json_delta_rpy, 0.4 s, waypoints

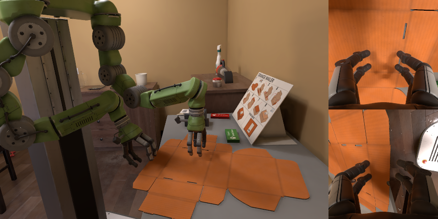R 325 -35 839, 47 0 -88, -88 0 -47, 60, tips 18 -38 147, 18 38 147, -18 38 147, -18 -37 147. L 504 104 833, 0 0 -100, 0 100 0, 60, tips 18 38 147, 18 -38 147, -18 -38 147, -18 38 147. Base. Camera 685 -691 1255, -36 89 -29, 93 35 -7

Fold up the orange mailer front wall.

{"right": {"position": {"x": 14.3, "y": -0.8, "z": -27.9}, "grip": 0.48, "thumb": {"thumb_x": 0.0, "thumb_y": 0.1, "thumb_z": 0.0}, "index": {"index_x": 0.0, "index_y": 0.3, "index_z": 0.0}, "middle": {"middle_x": 0.0, "middle_y": 0.3, "middle_z": 0.0}, "ring": {"ring_x": 0.0, "ring_y": -0.3, "ring_z": 0.0}}, "left": {"position": {"x": 0.9, "y": -0.3, "z": -23.2}, "rotation": {"roll": 0.0, "pitch": 0.1, "yaw": 0.0}, "grip": 0.48, "thumb": {"thumb_x": 0.0, "thumb_y": 0.2, "thumb_z": 0.0}, "index": {"index_x": 0.0, "index_y": -0.3, "index_z": 0.0}, "middle": {"middle_x": 0.0, "middle_y": -0.3, "middle_z": 0.0}, "ring": {"ring_x": 0.0, "ring_y": 0.3, "ring_z": 0.0}}}
